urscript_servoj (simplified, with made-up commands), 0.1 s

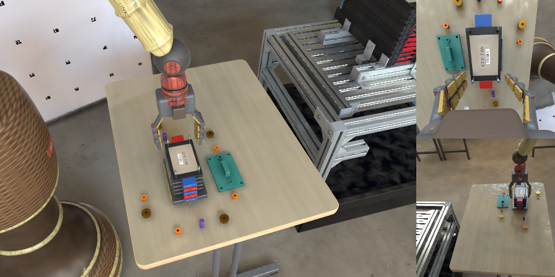R joints 7 22 40 89 0 28 79, 565 -67 818, 0 0 -100, -100 -7 0, 98. Torso joints 238. Camera 512 -713 1538, 14 66 -74, 98 -20 1
servoj([0.1273, 0.3859, 0.7035, 1.5595, 0.0045, 0.4882, 1.3730])
rq_move(66)
set_torso([0.238])

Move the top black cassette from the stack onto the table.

servoj([0.1269, 0.3992, 0.7132, 1.5538, 0.0052, 0.4641, 1.3727])
